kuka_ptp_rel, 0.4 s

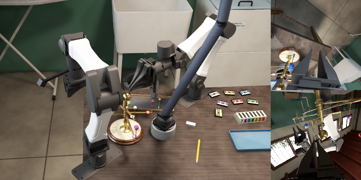R joints 76 -26 152 -34 80 -2, 125 71 192, 8 100 -4, -100 8 -2, 6. L joints 17 -21 109 79 83 -93, 282 257 177, 17 -17 -97, 91 -34 22, 24. Camera -591 815 946, 55 -59 -59, -71 -70 4

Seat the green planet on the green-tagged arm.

R: PTP_REL {A1 0.00, A2 0.30, A3 0.00, A4 -0.06, A5 0.06, A6 0.05}
R: GRIP(1.3)
